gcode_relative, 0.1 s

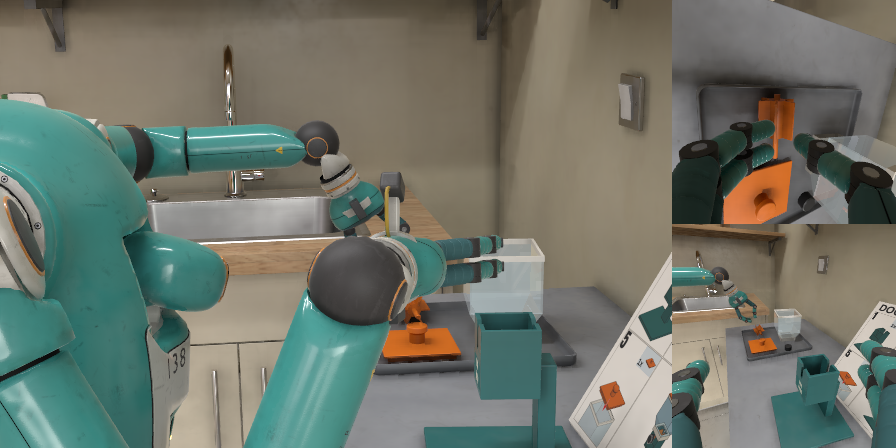R 388 -46 279, 35 92 -17, 94 -34 7, 126, tips 0 -75 146, 12 74 147, -12 74 147. L 450 585 102, 50 3 -86, 86 2 50, 16, tips 0 17 146, 12 -16 147, -12 -16 147. Base. Camera 232 -974 529, 8 97 -22, 100 -9 -2

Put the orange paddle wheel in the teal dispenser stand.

T2 G91 G1 X1.4 Y-0.7 Z-3.5 A0.0 B0.4 C0.0 S15.6
